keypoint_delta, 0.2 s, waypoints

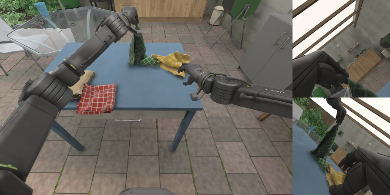R 159 374 431, -22 82 53, -30 -58 76, 44, tips 12 11 105, 18 67 106, 3 68 105, -10 68 102, -23 69 92. L -49 232 650, 18 67 72, -16 74 -65, 0, tips 13 -38 105, 20 -41 105, 4 -39 106, -11 -38 102, -23 -39 92. Base. Head 0 50. Camera 1343, 0 77 64, 100 0 0

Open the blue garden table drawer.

R499500501502503496500498503t500500500i500500500m500500500r500500500l500500500 L501501500498499501498499501t502485493i497509496m500505498 B444517500 E499500
